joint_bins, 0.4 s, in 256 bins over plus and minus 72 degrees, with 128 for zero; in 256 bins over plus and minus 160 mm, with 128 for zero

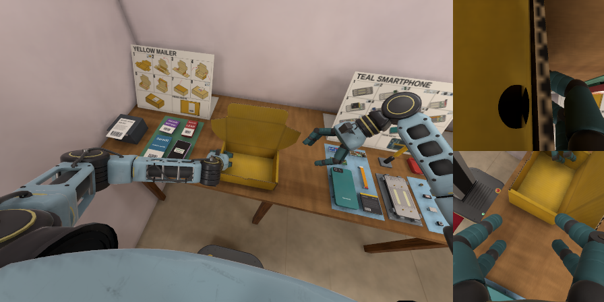R joints 46 47 -38 85 98 -96 -3, 488 -200 182, -18 60 -78, 88 45 15, 60, tips 18 -38 131, 19 38 131, -19 39 131, -19 -37 131. L joints 47 39 -89 108 2 -71 0, 505 122 28, 72 3 -70, -3 100 0, 3, tips 19 5 128, 19 -14 127, -19 -14 128, -19 5 129. Torso joints 742. Base. Head 12 55. Camera 131 21 629, 56 12 -82, 21 -98 0

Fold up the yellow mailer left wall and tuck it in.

130 122 133 115 134 134 144 138 128 128 128 128 128 128 128 128 128 128 128 128 128 128 128 128 128 128 128 0 128 128 128 128 128 128 128 128 128 128 128 128 128 128 128 128 128 128
